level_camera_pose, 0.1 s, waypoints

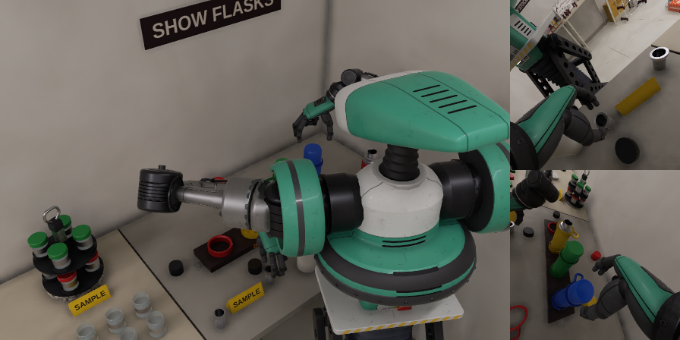R 156 844 1295, 0 100 0, -100 0 3, 77, tips 15 1 124, 24 92 126, 6 93 125, -10 40 66, -22 39 59. L 7 1044 951, -1 100 0, -49 0 87, 45, tips 15 -18 124, 24 -78 125, 6 -79 125, -10 -40 65, -21 -39 59. Base. Camera 1116, -2 60 80, 100 3 0
R539711574500600500400500503077t500500500i500500500m500500500r500500500l500500500 L502761488499600500451500587045t500500500i500500500m500500500r500500500l500500500 B500500500

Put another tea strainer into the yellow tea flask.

Rt500501500l501500499 L502764488499600500451500587043t500499500i500504500m500503500r500499500l500500501 B499500500
